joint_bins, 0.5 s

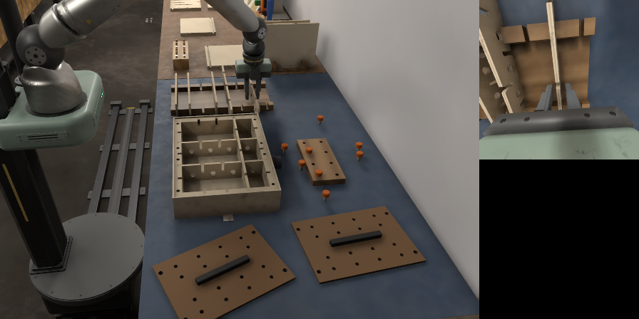R joints 2 53 22 85 -24 47 -60, 623 127 788, 0 0 -100, 100 -2 0, 24. Torso joints 482. Base. Camera 397 -1096 1458, 12 79 -60, 99 -14 1

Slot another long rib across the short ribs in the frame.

127 128 127 127 127 129 129 1 128 128 128 128
